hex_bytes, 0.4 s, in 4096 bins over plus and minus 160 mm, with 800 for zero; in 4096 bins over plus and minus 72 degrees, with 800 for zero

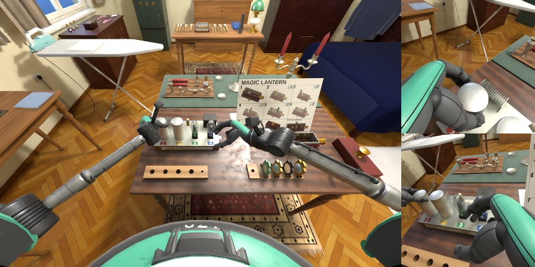R 61 433 336, -74 67 1, 2 1 100, 52, tips 15 13 124, 24 80 125, 6 80 125, -10 40 66, -21 39 60. L -197 499 475, 30 74 60, 89 1 -46, 48, tips 18 -8 124, 24 -71 126, 7 -72 125, -10 -43 56, -22 -42 51. Base. Head 0 50. Camera 645, 0 77 64, 100 0 0

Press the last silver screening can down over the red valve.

80080080080080080074C8008008008008008008008008008008008008008008008128007EC800800800A7880B82680C8007F18037FA7F080380481082A80981080E800800800800800
